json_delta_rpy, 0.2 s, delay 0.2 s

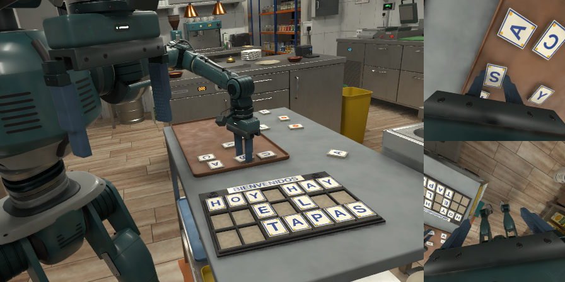R 412 -61 302, 0 0 -100, 0 -100 0, 110. L 246 460 21, -1 -1 -100, -91 42 1, 39. Base. Camera 698 -271 404, -57 74 -36, 81 58 -9

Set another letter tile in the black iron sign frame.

{"left": {"position": {"x": 0.0, "y": 0.0, "z": 8.8}, "grip": 0.01}}
